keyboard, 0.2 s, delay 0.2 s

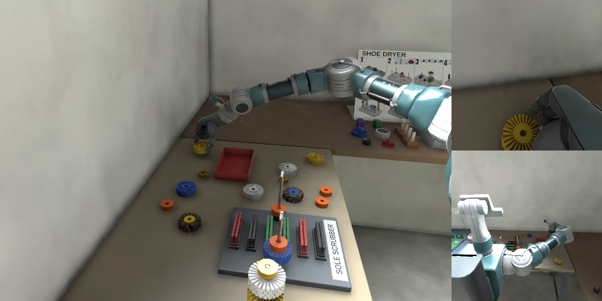R -81 498 1024, -28 93 -24, -65 0 76, 36, tips 15 9 125, 16 76 126, 6 44 65, -10 41 58, -21 41 53. Base. Camera 538, 0 45 89, 100 -1 0

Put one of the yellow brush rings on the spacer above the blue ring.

> d14 r14 s41 q5 x15 middle 0 1 -1 ring -1 1 -1
